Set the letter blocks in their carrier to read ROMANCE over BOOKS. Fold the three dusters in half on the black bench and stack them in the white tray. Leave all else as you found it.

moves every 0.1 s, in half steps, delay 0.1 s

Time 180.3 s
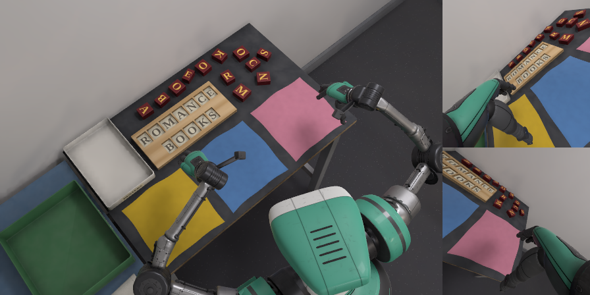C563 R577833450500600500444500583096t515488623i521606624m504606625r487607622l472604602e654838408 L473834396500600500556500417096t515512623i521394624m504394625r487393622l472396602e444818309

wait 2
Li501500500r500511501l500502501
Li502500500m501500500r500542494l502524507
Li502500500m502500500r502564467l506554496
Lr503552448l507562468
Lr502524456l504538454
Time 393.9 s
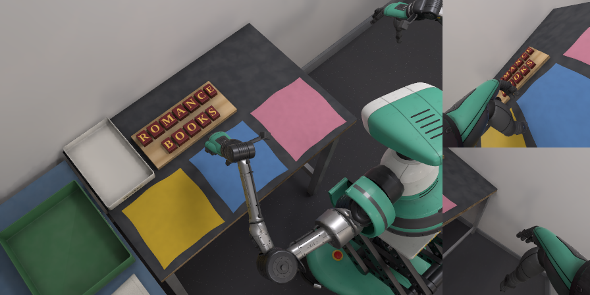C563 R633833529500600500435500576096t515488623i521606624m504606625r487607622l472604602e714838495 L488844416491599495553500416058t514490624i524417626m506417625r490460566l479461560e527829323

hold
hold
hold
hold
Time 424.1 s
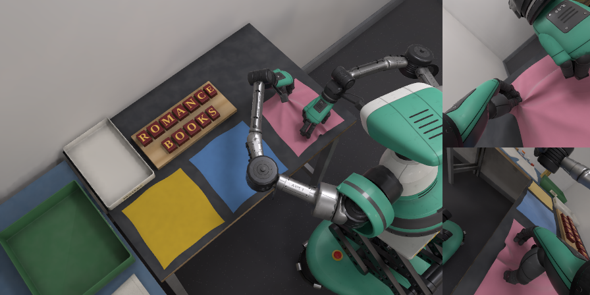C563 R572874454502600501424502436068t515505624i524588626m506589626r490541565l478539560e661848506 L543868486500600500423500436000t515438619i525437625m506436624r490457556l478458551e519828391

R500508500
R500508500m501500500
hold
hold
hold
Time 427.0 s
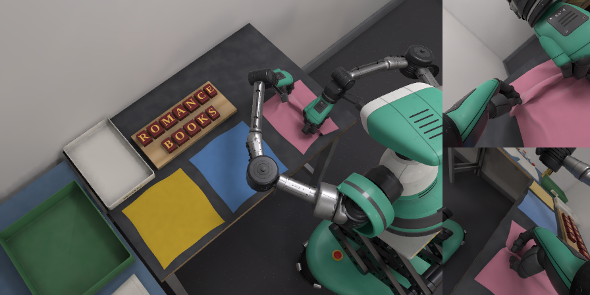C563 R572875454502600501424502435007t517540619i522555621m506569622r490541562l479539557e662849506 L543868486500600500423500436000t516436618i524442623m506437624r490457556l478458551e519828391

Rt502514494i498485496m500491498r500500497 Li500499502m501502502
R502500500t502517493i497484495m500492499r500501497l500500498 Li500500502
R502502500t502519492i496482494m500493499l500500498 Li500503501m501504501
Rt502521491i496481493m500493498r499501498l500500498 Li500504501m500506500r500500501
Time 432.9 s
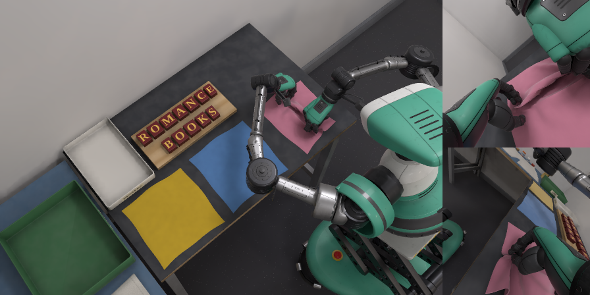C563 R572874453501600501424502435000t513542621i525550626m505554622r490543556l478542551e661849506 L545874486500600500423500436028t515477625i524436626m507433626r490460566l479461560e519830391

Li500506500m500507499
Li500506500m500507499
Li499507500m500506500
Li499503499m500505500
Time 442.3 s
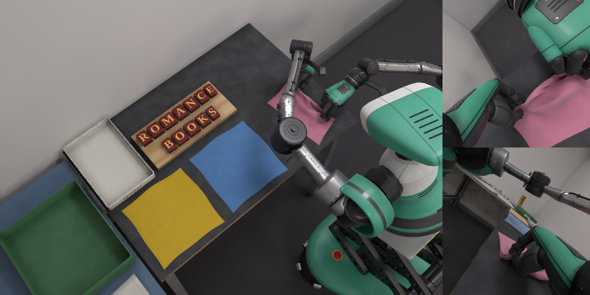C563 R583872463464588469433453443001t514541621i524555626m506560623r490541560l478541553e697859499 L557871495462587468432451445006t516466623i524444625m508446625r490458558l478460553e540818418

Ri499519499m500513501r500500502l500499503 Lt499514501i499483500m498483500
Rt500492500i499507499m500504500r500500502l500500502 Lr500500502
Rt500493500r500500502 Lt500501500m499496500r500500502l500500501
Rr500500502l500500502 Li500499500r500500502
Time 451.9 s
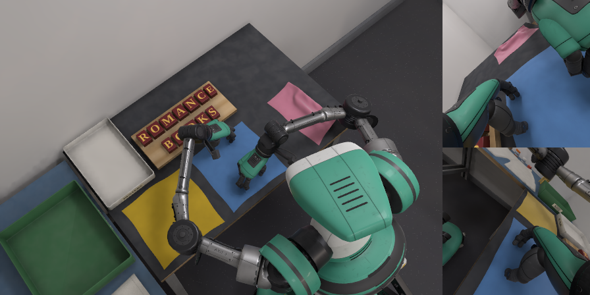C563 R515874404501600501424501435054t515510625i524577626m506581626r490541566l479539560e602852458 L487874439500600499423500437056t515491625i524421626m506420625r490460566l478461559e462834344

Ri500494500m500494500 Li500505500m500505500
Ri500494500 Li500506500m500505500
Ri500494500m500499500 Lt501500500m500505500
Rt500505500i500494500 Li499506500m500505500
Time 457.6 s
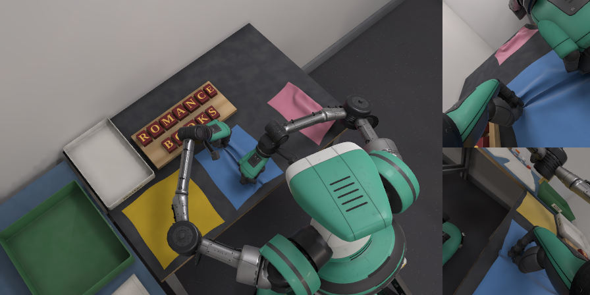C563 R515875404500600500423500436000t513544621i524545624m506555622r490543556l478542551e603853458 L488874439502600501423502437000t517459623i524449626m505460622r490457556l478458551e462834344

R500480498 L498482500498500502500
R500470498500500498500t504509497 L502470500
R500468498 L504468498
R500472498 L502472498
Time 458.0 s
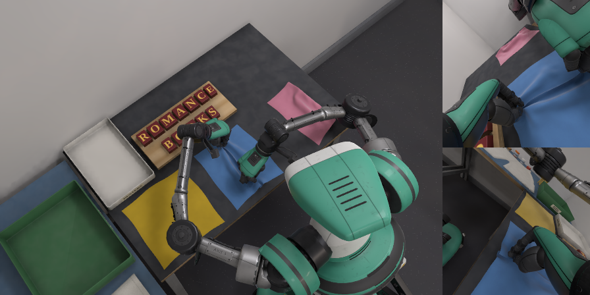C563 R515871404501600500424501436000t514547621i524545624m506555623r490543556l478542551e601851458 L487871439501600500423500437000t517459623i524449626m505460622r490457556l478458551e462833344

R500482500t503510496 L500482498498500500500
Ri497496498 L500492500t500486495
R500498500
hold
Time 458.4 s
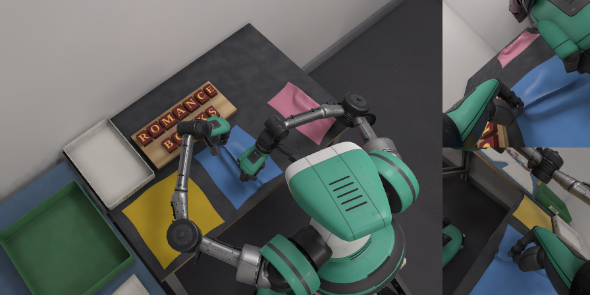C563 R514867404501600500423501436000t514547621i524545624m506555623r490543556l478542551e600849458 L487867439501600499423500437000t516459623i524450626m505460621r490457556l478458551e462831345

Rm499496498 Li496512495
Rt503504498i498497498m500498499r500501499l500501499
Rt502495501i500501500m500503501r500501498l500501498 Lt501486494
Rt501493502i501502501m500504502r500501500l501500500
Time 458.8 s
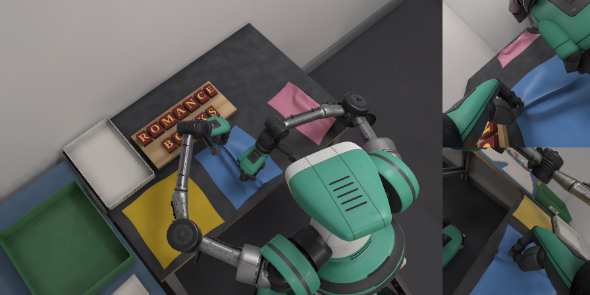C563 R514867404501600500423501436000t513548621i523547624m506556623r490543556l478542551e600849458 L487867439501600499423500437000t516458623i524450626m505460622r490457556l478458551e462831345

Rr500499503l501498502
Rt501494503i501503501m500500502r500497512l501496510
Rt501498502m500497501
Rm500496500
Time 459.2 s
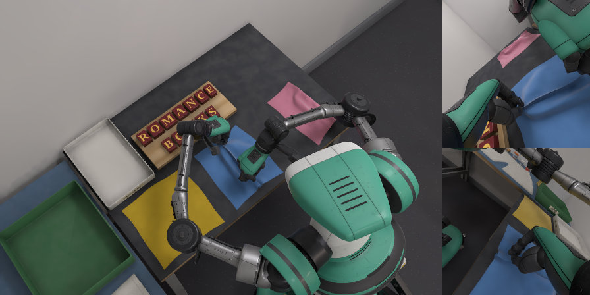C563 R514867404501600500423501436000t513541623i524549625m506559625r490542559l479540553e600849458 L487867439501600499423500437000t516458623i524450626m505461621r490457556l478458551e462831345

Rt501502501m500495500r500500502
Rt501503500i500502501m500495500
Rm500495500
Rt502507498i499498499m500497498r500500499l500501499
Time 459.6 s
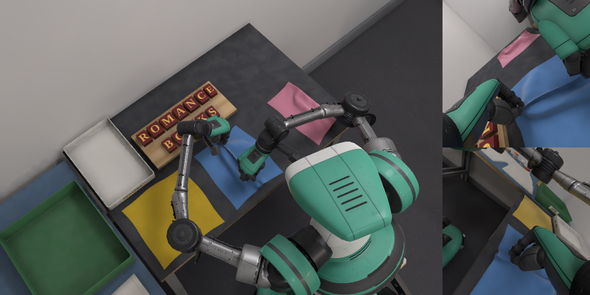C563 R514867404501600500423501436000t514541624i524549625m506554626r490540566l479539560e600849458 L487867439501600499423500437000t516458622i524450626m505461621r490457556l478458551e462831345

Rt503513495i498493497m500495496r500500497l501501498
Rt503514495i498493497m500495496l501500497
Rt501504499i499498499m500499499r500500497l501501497
Rt501501499i499499499r500500497
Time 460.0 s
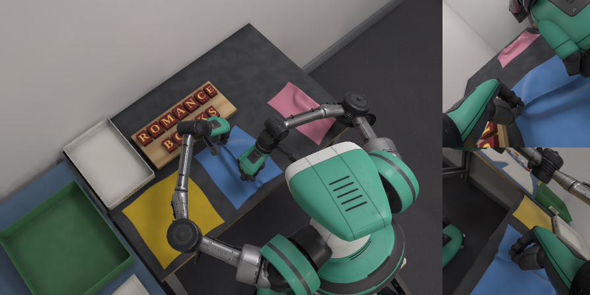C563 R514867404501600500423501436000t514544623i524549625m506552624r490540564l479539558e600849458 L487867439501600499423500437000t516458622i525449626m505461621r490457556l478458551e462831345

Ri500499500m500499500r500500497l500500498
Rm500499500r500501498l500500498
hold
Rt501503500i499498499l500501500
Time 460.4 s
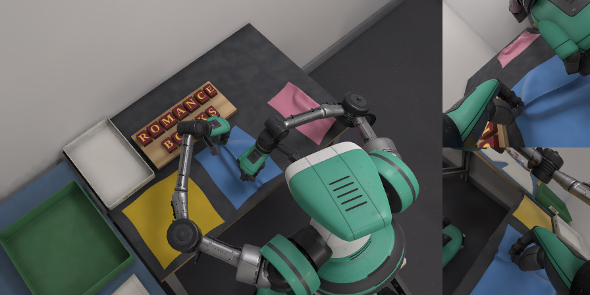C563 R514867404501600500423501436000t514543623i524550626m506553625r490541561l479540555e600849458 L487867439501600499423500437000t517457622i525449626m505461621r490457556l478458551e462831345

hold
Rt501501500i499500500m500501500l500500501 Lt500490496i496511496m500499500r500501500
Rt501492500i501509501m500508500r500500502l500500502 Lt499501499i499499499m502488503r500500503l500500502
Rt501482501i501516501m500516501r499500503l501498503 Lt499516502i501485501m502476505r500504506l501502504
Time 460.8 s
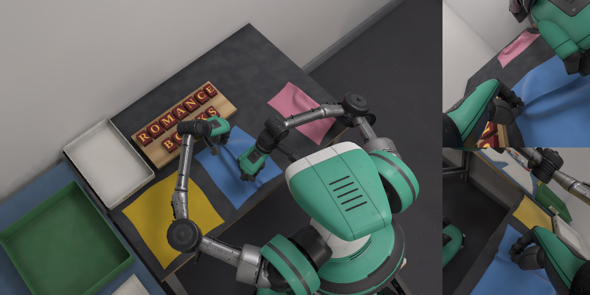C563 R514867404501600500423501436000t514543624i524551626m506553625r490541560l479541555e600849458 L487867439501600499423500437000t517458622i524449626m505461621r490457556l478458551e462831345

Rt500478500i501520500m500518500r499501503l500498503 Lt499522502i500478500m503467505r500502509l501502505
Rt500484500i499517499m500513500r500500502l500499503 Lt498524502i500479498m501477503
Ri499509499r500500502 Lt499512501i499488498m499486500r500500504
Lt500503500r500500502l500500502
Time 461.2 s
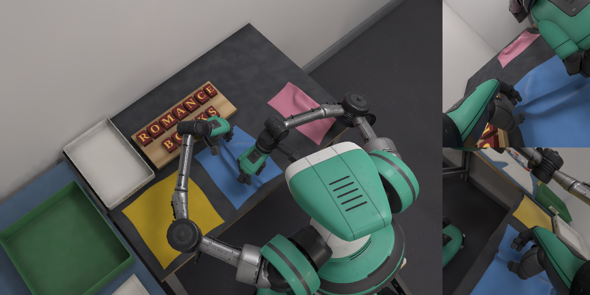C563 R514867404501600500423501436032t515523624i525570626m506571625r490542564l478539558e600849458 L487867439501600499423500437030t515477624i524431626m508432625r490460564l479460556e462831345

Rr500499501
Rr500499501 Lt500499500m500499500l500500502
hold
Ll500500501
hold
R500500500 L500500498
R498502502 L502502496l501501501
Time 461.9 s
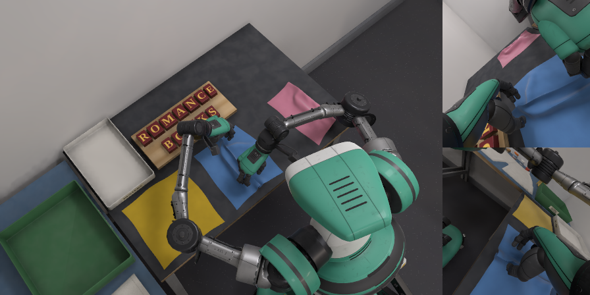C563 R514867404501600500423501436038t515520624i524573626m506573625r490540566l478539559e600849458 L487867439501600499423500437038t515480624i524426625m507427625r490460566l478460559e462831345

R494504506 L502506496
R492508507 L500510496
R492512507 L500514498502500500500
R494516506502500500500 L500516498
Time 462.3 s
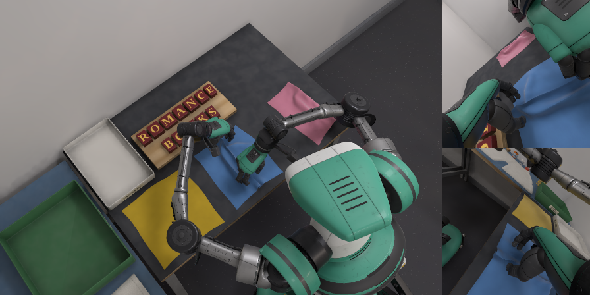C563 R513868405501600500423501436038t515520624i524573626m506573625r490540566l478539559e600850458 L487868438501600499423500437038t515480624i524426625m507427625r490460566l479461560e462832344

R496518504 L500516500
R498516502 L500512500
R500512500 L502510500
R500508500 L502508498
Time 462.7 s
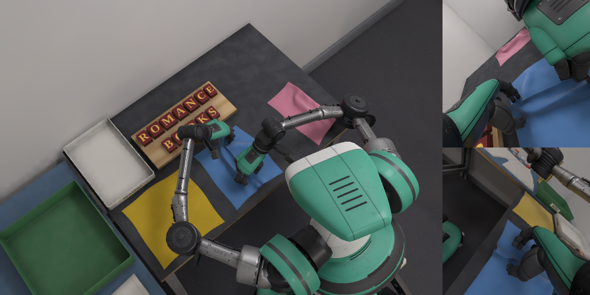C563 R512872406502600501424502436038t515520624i524573626m506573625r490540566l478539559e600851458 L487872438501600500423500437038t515480624i524426625m507427625r490460566l479461560e462834343

R500506500 L500506498
R500504500
L500500500
hold
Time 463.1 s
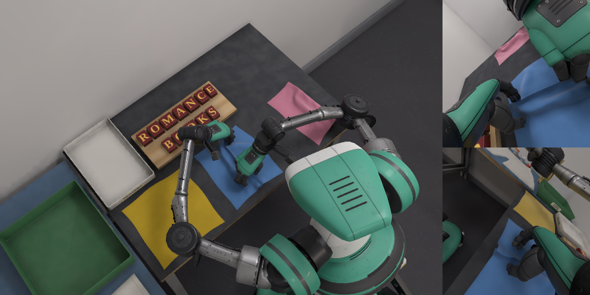C563 R512873406502600501424502436038t515520624i524573626m506573625r490540566l478539559e601852458 L487873438501600500423500437038t515480624i524426625m507427625r490460566l479461560e462834343

hold
R502500500 L500500500
R502504500 L500504500
R500506500 L500506500
R500506500 L500506500
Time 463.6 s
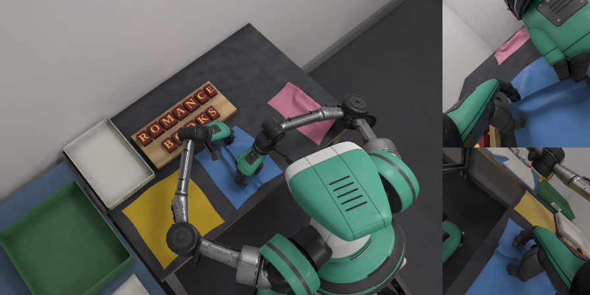C563 R513874406502600501424502436038t515520624i524573626m506573625r490540566l478539559e601852458 L487874438501600500423500437038t515480624i524426625m507427625r490460566l479461560e462834343

R500506500 L500506500
R500506500 L502506500
R500508500 L502508500
L500508500
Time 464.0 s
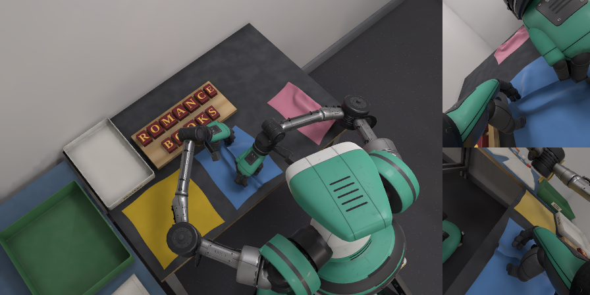C563 R512875406501600501424502436038t515520624i524573625m506573625r490540566l478539559e601852458 L487874438500600500423500437039t515480624i524426625m507427625r490460566l479461560e462835343

hold
Rt500501501
Lt501499500
Rt500505500i500495500m500496500 Lt500495500i500504500m500505500
R500506500t500506500
R500506500498500500500i500494500m500495500 L500506500
Rt500501499i500494499m500495500 Lt501500500i500504500m500505500
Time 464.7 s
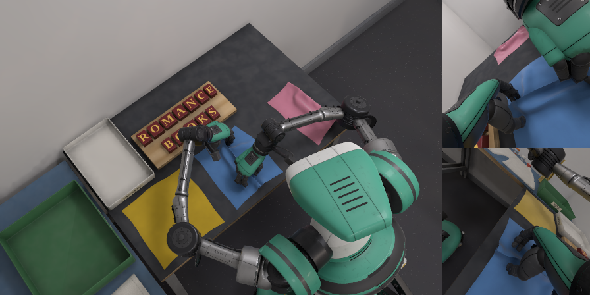C563 R512874406501600501423502436035t515520625i524571626m506570625r490540566l478539559e601852458 L487874438500600500423500437035t515480624i524430625m507430625r490460566l479461560e462835343

Rt501501499i500494499m500495500 Lm500505500
R500504500i500495500m500495500 Li500504500m500505500
Rt501500500m500495500 L500504500i500504500m500505500
Ri500496500m500495500 Lm500505500
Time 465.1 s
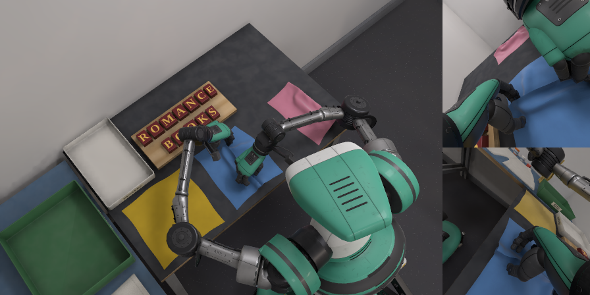C563 R512874406501600501424501436029t515520624i524564625m506565625r490540566l478539559e601853458 L487874438500600500423500437031t515480624i524434625m507436625r490460566l479461560e462835343

Ri500495500m500495500 Li500504500m500505500
R500506502500500500500i500495500m500494500 Lt500499500i500504500m500505500
Ri500495500m500499499 Li500504500m500506500
R502504502i500495500 Li500504500m500506500
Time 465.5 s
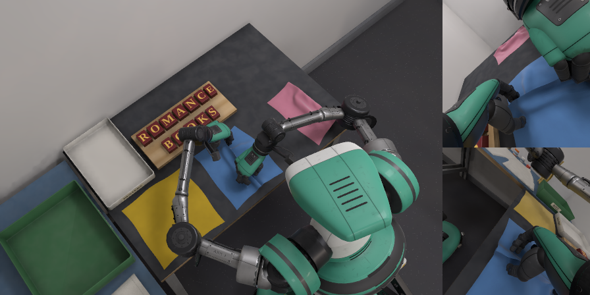C563 R512874406500600500424501435026t515520624i524558625m507562626r490540566l478539559e601853458 L487874438500600500423500437026t514480624i524439625m507440626r490460566l479461560e462835343

Ri500495500 L498506500i500504500m500506499
Ri500494500 Li500504500m499501499
R500506500i499493499 L496506498498500500500i500504500
Rt500506500i499496499m500499500 Li500504500
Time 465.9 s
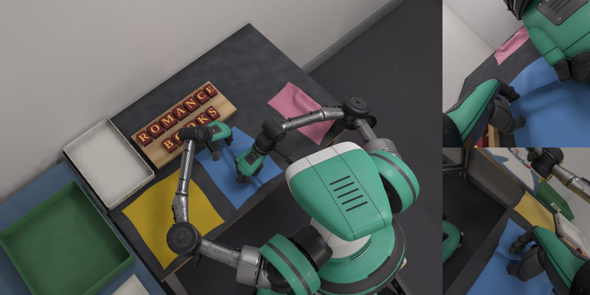C563 R512874406500600500423501436023t515520624i525554626m507562625r490540566l478539559e601853458 L488874438501600500423501437021t515479624i524443625m506443625r490460566l479461560e462835343

R502506502t501514498i498494497m500495499r500500498l501500499 Li500505500
Rt501522495i497490495m499491497r500500497l501500497 Li500506500
Rt502523494i497489495m499491496 L500506498t501494500i499503499m500501500
Ri498493498m499493498r500500497l501500497 Lt501486498i498506497m500505498r500500498l500499498
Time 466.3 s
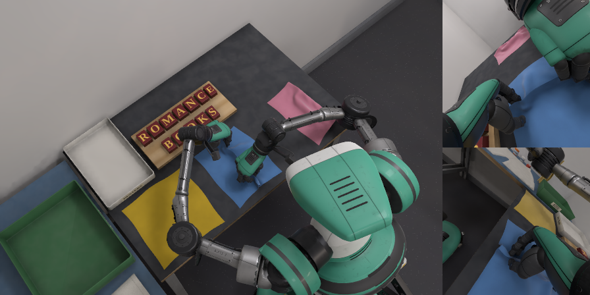C563 R513875407501600501423501436003t516533622i522547623m506556623r490540564l479539557e601853458 L488874438501600500423501437019t515479624i524446626m506443625r490460566l479461560e462835343

Rm500496499r500500497l501501497 Lt502479495i497509495m500509496r500500497l500500497
Rt501513496i498492498m500497500 Lt502479494i498510496m500510496l501500497
Rt502514496i498491497m500497500r500500497l500500498 Li499507498r500500497l501500497
Rt502516495i498491496m500496499l500500498 Lt501487496r500500497
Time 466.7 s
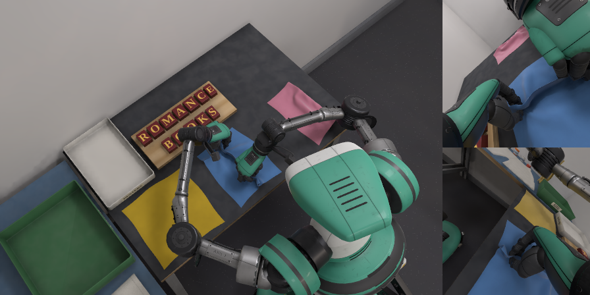C563 R512875406501600501424501436000t515533623i522547624m506551622r490540560l479540554e601853458 L487875438501600500423500437000t516466622i522452623m506451622r490460564l479461557e462835343

Ri498490496m500496499r500501497 Lt501486496i498507498m499505498l500500498
Rt502517495m500496499l500501498 Li498507497r500500497l500500498
Lt501485495i498508497m499506498l500500498
Rr500501499l500501499 Lt502484495i498509497m500506498r500499497l500499498
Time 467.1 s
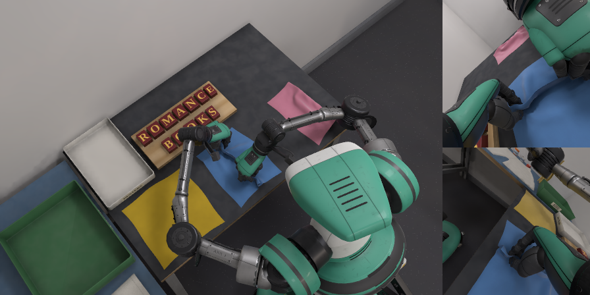C563 R512875406501600501424501436000t516534623i523547625m506549623r490541557l479540552e601853458 L487875438501600500423500437000t515466623i523453624m505452623r490460560l479461554e462835343

Rt501518494m500495498l500501499 Lr500499497l500499498
Rr500501499 Lt502483494m500506497
Rr499501499 Lt502481494i497509496m499507497r499499498l500499499
Rr499501499l500501500 Ll500499499
Lm499507497r499499499
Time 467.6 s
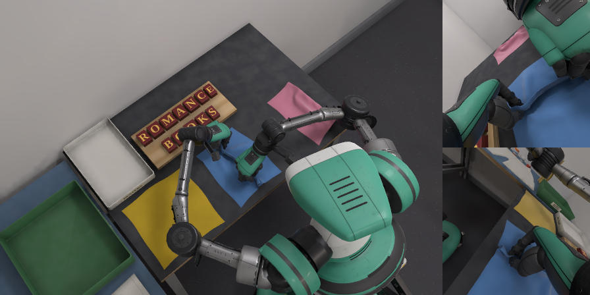C563 R512875406501600501424501436000t516534623i523547625m507550623r490542556l478541551e601853458 L487875438501600500423500437000t515466623i524454624m506454623r490459557l478459551e462835343

Lr500498499
Lm499507496l500499500
Lt502480493
hold
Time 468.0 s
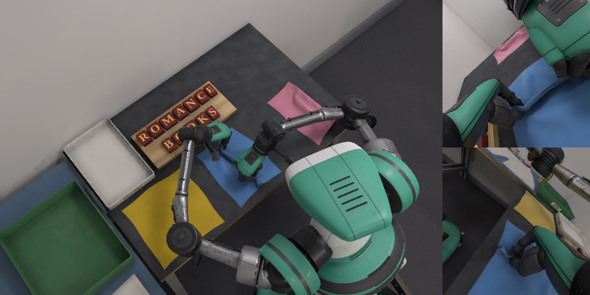C563 R512875406501600501424501436000t516534623i523547625m507550623r490543556l478542551e601853458 L487874438501600500423500437000t515466624i524454624m506454624r490457556l478458551e462835343

R502498500 L500500500m500508496
R502490500 L498492500
R500478500 L498478500
R500466498 L498466500m502506497
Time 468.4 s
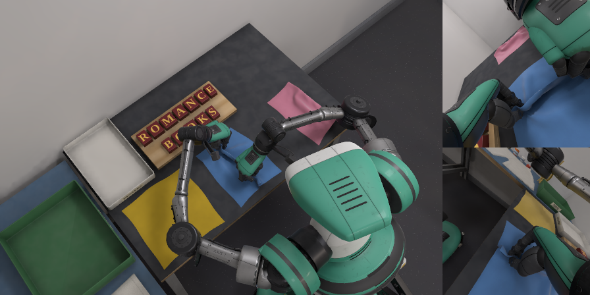C563 R513873406501600501424501436000t516534623i523547625m507550623r490543556l478542551e601853458 L487873438501600499423500437000t515465623i524454624m503455623r490457556l478458551e462835343

R500458498 L498458498
R500454498 L498456496
R498454496498500500500 L496456496498500502500
R496456494498500502500 L492458495496500504500m501507496
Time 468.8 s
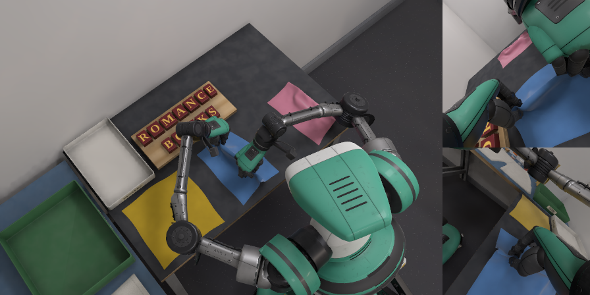C563 R512864406501600501423501436000t516534623i523547625m507550623r490543556l478542551e599849458 L486864438500600500423500437000t515465623i524454624m504455624r490457556l478458551e462832344

R491456493496500504500 L489458493494500504500
R489456491494500504500 L489458491494500506500e504470504
R489458489494500506500 L489460489494500506500e504468504
R489458489495500508500 L489460489495500508500
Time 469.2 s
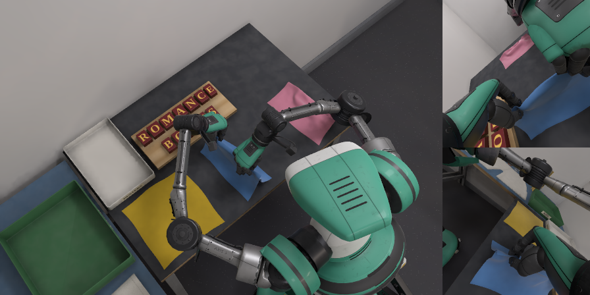C563 R510855404498600498423497436000t516534623i523547625m507550623r490543556l478542551e595845458 L484855436496600496423495437000t515465623i524454624m506455624r490457556l478458551e463827345

R487464489493500509500 L489464489493500509500
R487472491491500509500 L489472491493500509500
R491482493493500509500 L491482493493500509500
R494488494494500506500 L494488494494500506500
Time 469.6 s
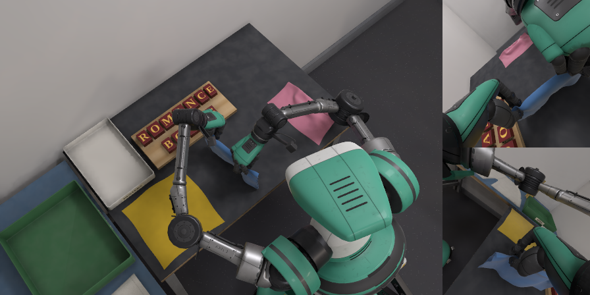C563 R507848402492599492424488436000t516534623i523547625m507550623r490543556l478542551e593844457 L481849433490599491423487437000t515465623i524454624m506455624r490457556l478458551e464822346

R496492496496500504500 L496492496496502504500
R498496498498500504500
R500500500498500504500 L500500500498500504500
R504508502498500504500 L502506502496500504500
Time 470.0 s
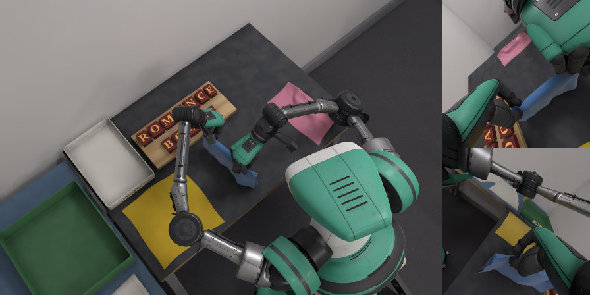C563 R506846401488599490424484436000t516534623i523547625m507550623r490543556l478542551e593845457 L480847433487599489423483438000t515465623i524454624m506454624r490457556l478458551e465820347

R506516504496500504500 L506512506494500506500
R509522507492502507500 L511520507493500509500
R513526511491502509500 L513522509493500511500
R515530513491500511500 L515526511493500511500
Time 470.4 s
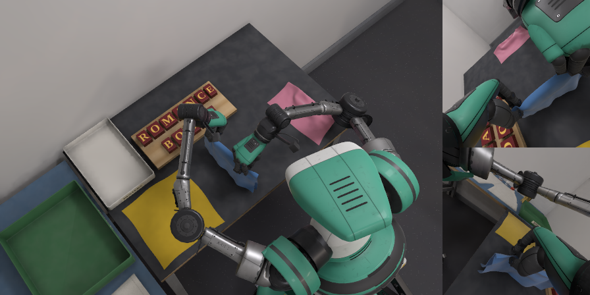C563 R507850402484598486425478438000t516534623i523547625m507550623r490543556l478542551e597849458 L481850434482597484424476439000t515465623i524454624m506454624r490457556l478458551e466820349

R517530513493500513500m499494497e550532502 L517528513491500511500
R519532515493500511500e554528502 L519530515491500511500
R521532519491500511500 L519528517493500511500
R521530519491500511500 L521528517493500511500e516496527
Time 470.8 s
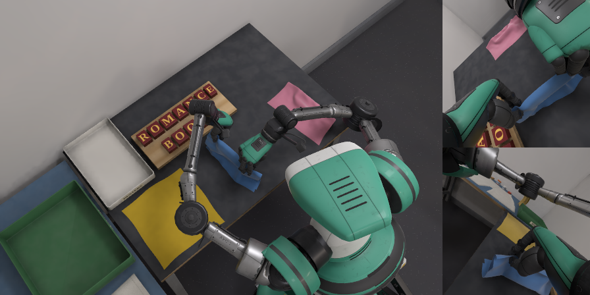C563 R511857405476595479427468439000t516534623i523547625m507550623r490543556l478542551e608856458 L485857437474594478427466441000t515465623i524454624m506454624r490457556l478458551e468820354

R523530518493500509500 L525528518491500511500e520496529
R523530520493500509500 L525528518493500511500e522496535
R525526520493500509500 L523526520493500511500
R525526520493500509500 L525524520493500511500
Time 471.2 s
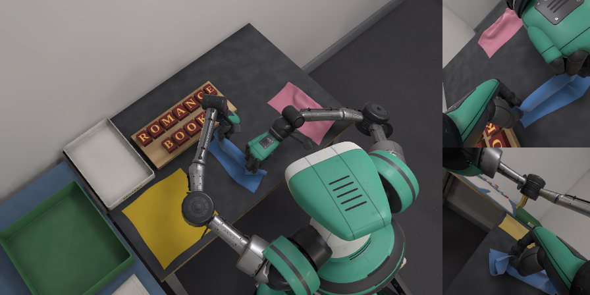C563 R516863409469591473430459442000t516534623i523547625m507550624r490543556l478542551e620862456 L489863441467590472430457443000t515465623i524454624m506454624r490457556l478458551e473819361

R526526522493500509500 L525526520493500509500
R526524522493500509500 L526524522493500509500
R525522520495500508500 L525522520495500508500
R523520518494500506500 L523516516497500508500
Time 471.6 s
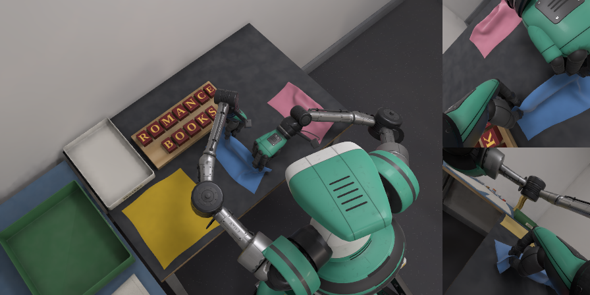C563 R521868413462587468433451444000t516534623i523547625m507550624r490543556l478542551e631866452 L495868445461586467433449446000t515465623i524454624m506454624r490457556l478458551e479820368

R519516513494500504500 L519512513496500506500
R513512511496500504500 L513510511496500504500
R509508507 L509508507
R506504504 L506504504
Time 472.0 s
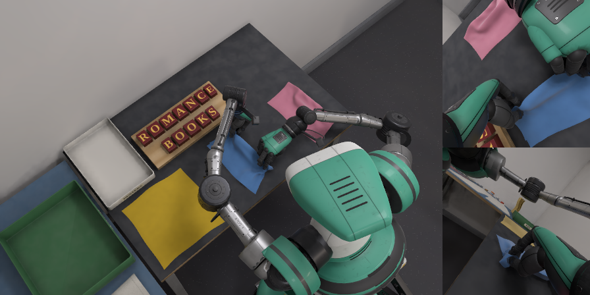C563 R524871416459584465435446446000t516534623i523547625m507550624r490543556l478542551e638867450 L498871448458583464435445448000t515465623i524454624m506454624r490457556l478458551e484821373

R502500502 L502502502500500502500
R500500500
hold
hold
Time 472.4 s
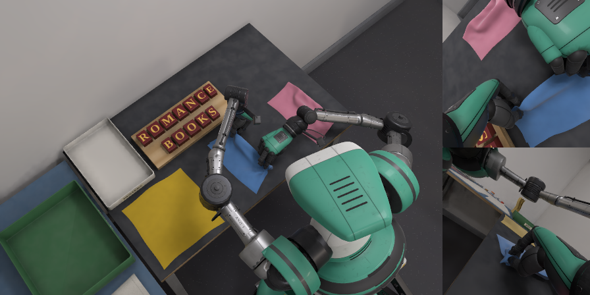C563 R525871417459584465435446446000t516534623i523547625m507550624r490543556l478542551e639867449 L499871448457583464436444448000t515465623i524454624m506454624r490457556l478458551e485821374

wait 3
R502498498
hold
hold
R500500500
R500500500498500502500
Rt501515495i498493497m499497498r500500501l500499501 Lt502484495i497505498m500504497r500500501l500501501
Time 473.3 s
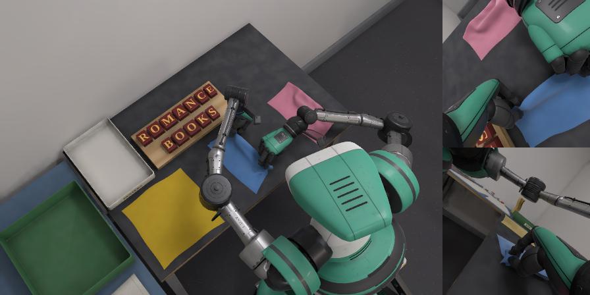C563 R525871416459584465435446446000t515534623i523547625m507550624r490543556l478542551e639867449 L499871448457583464436444448000t515465623i524454624m506454624r490457556l478458551e485821374

R500500500500500500500t500502499i501509502m500509501r500499502l501498502 Lt501498499i501492502m501490501r500501502l501502503
Rt500488501i502522502m500521502r500498505l501499505 Lt500513501i501477502m500475502r500501505l501502506
Rt499481501i502529501m500524502r500498508l501498505 Lt500519501i501473501m501472501r500502505l501502507
Ri500521499m500519501 Lt499519501i501477499m499478500
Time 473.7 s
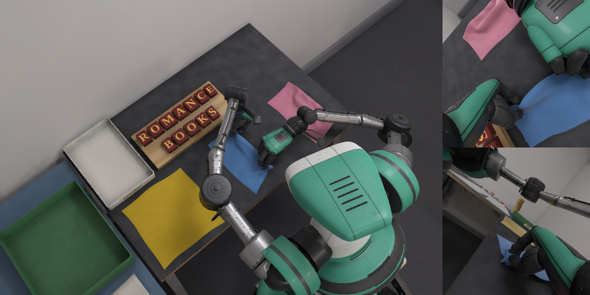C563 R525871416459584465436446446007t516535623i525555626m506558624r490541558l478540553e639867449 L499871448457583464436444448005t516465623i524447627m507445625r490458558l478460554e485821374

Rt500488501i498511499m500509500l500500502 Lt500510500i499487498r500500502
Rt500489501r500500502l500500502 Lt500503500i499494499r500500502l500500502
Rt500489501 Li499495500r500500502
Rt500488501l501499502 Lr500500502
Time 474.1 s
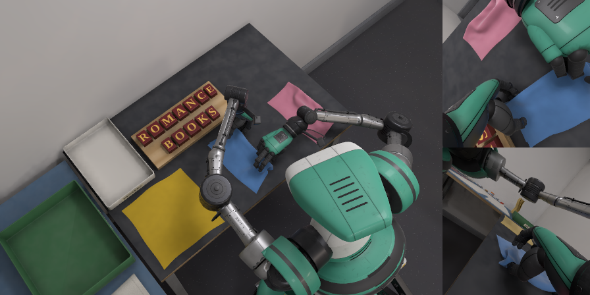C563 R525871416458584465436446446039t515523624i524576626m506577625r490540565l478540557e639867449 L499871448457583464436444447043t515483624i524426625m506425625r490459563l479461559e485821374

Rt501488501 Li499496501m500497501r500500502
Rt501487501 Li500495501
Rt501487501 Lm500497501r500501501
Rt501486501 Li500495500m500497501r500501501
Rt501485501 Li500494500
R504500504500500498500t501485500 L502498504500500498500m501496501
R508494505502500496500t501484500 L507492508502500496500
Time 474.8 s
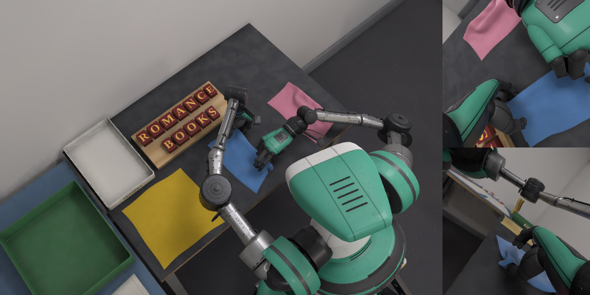C563 R525871416458584465436445446041t515520624i523577626m506577625r490540566l479539559e639867449 L499871448457583465436444447044t515483624i523424625m506424625r490460566l478461560e485821374

R515488511506500494500 L515484511504500496500
R521480517508500493500t501490500 L521476515506500494500i501500500m500501499
R519474515507500491500t500499500 L519472515507500489500i500503500m500502499
R511472507509500489500t500509500 L511474507509500489500i500504500m499502499
